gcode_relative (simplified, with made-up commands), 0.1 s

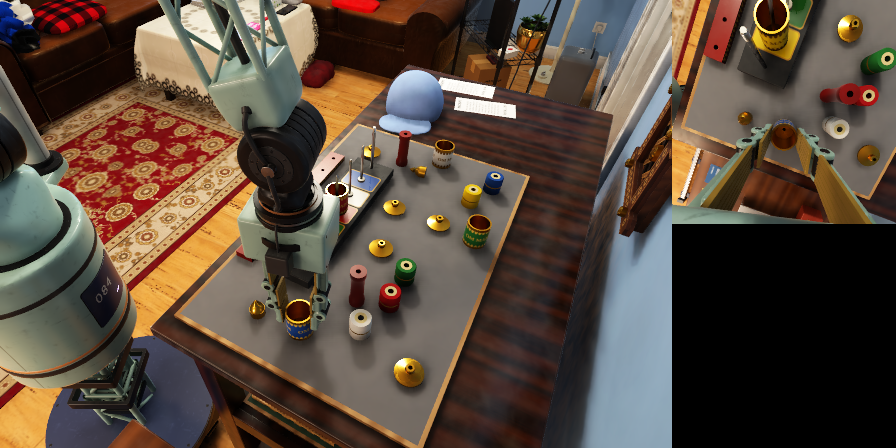R 562 -139 72, 0 0 -100, 97 -26 0, 47. Camera 622 -562 707, 0 70 -71, 100 0 0

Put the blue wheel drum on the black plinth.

G91 G1 X1.7 Y5.3 Z19.3 A0.0 B0.0 C0.0 S41.7
